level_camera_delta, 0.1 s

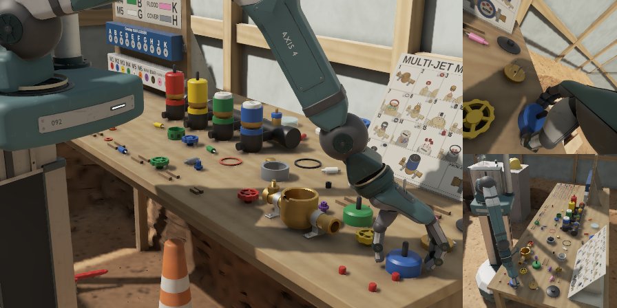R 291 482 896, 0 100 0, 98 0 -21, 64, tips 16 7 124, 24 86 125, 6 86 125. Base. Camera 504, 0 32 95, 100 -1 0

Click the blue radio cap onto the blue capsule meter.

R500500500500500500490t500506500i500495500m500495500 B500500500
